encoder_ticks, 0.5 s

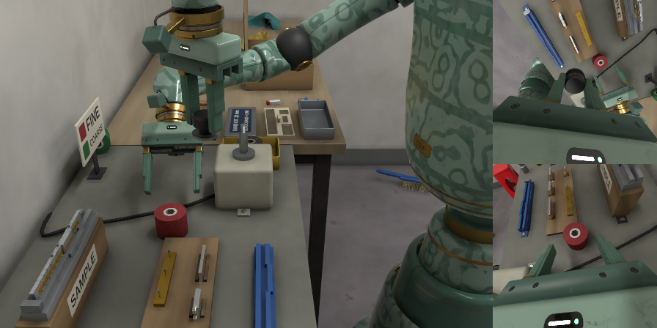R joints 57 16 -47 57 -113 76 -89, 602 -43 70, 11 76 -64, 99 -14 0, 76. L joints 117 16 -112 77 142 -96 122, 544 87 255, -1 0 -100, 63 -78 -1, 34. Torso joints 331. Base. Camera 583 705 528, -14 -86 -49, -99 16 -2
2698,2231,1514,2693,760,2911,1036,76,3380,2234,772,2919,3662,961,3439,34,331,0,0,2048

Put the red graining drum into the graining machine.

2714,2132,1508,2537,773,2860,975,76,3381,2233,772,2919,3662,961,3439,0,331,0,0,2048
